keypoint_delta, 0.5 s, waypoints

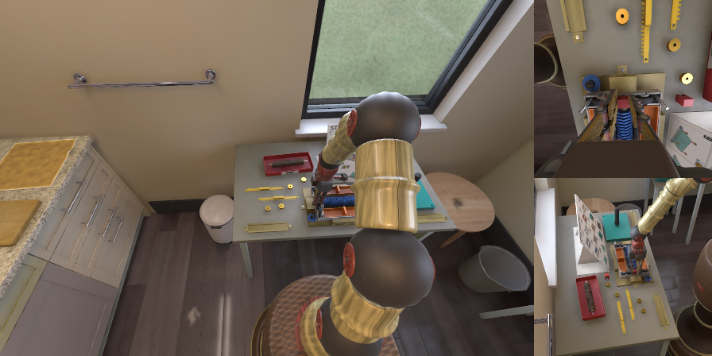R 228 877 541, 0 100 1, -6 -1 100, 22. Base. Camera 951, 0 80 60, 100 0 0

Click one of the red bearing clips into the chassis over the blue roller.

R500500500500499485498499515 B500500500
